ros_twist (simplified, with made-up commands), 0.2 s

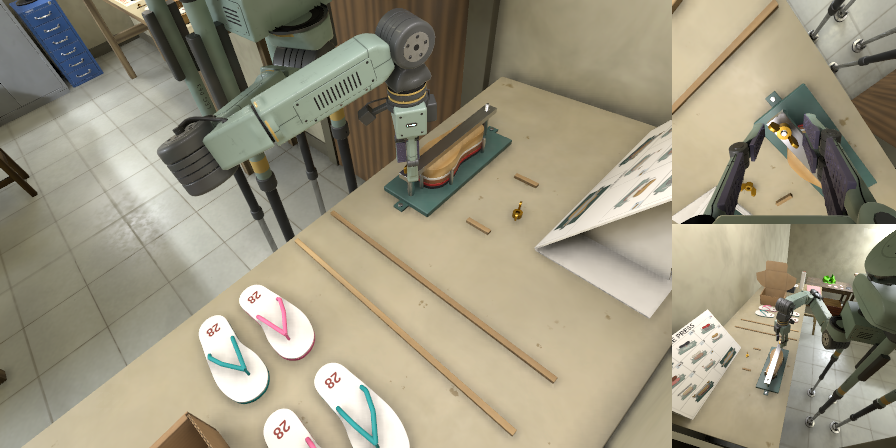R 517 -4 101, 1 1 -100, -77 64 0, 48. Base. Camera 917 -437 632, -57 33 -76, 66 74 -17

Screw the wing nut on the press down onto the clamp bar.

twist: {linear: {x: 0.000, y: 0.000, z: 0.000}, angular: {x: 0.01, y: 0.00, z: 0.67}}
gripper: {position: 0.009}
cmd_vel: {linear: {x: 0.000, y: 0.000}, angular: {z: 0.00}}
